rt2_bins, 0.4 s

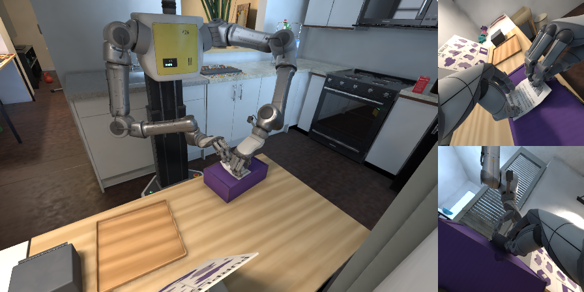R 561 14 902, 86 11 -50, 50 7 87, 0, tips 18 46 134, 24 58 135, 7 59 135, -11 54 131. L 635 24 899, 0 1 -100, -13 99 1, 41, tips 14 -22 134, 25 -79 136, 7 -79 135, -11 -80 131. Base. Camera 1098 -417 1397, -69 49 -53, 55 83 5

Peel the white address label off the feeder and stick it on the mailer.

0 127 129 128 128 128 128 254 128 128 128 128 128 128 128 128 128 128 128 128 127 128 113 128 128 128 156 128 128 128 128 128 128 128 128 128 128 128 128 128 128 128
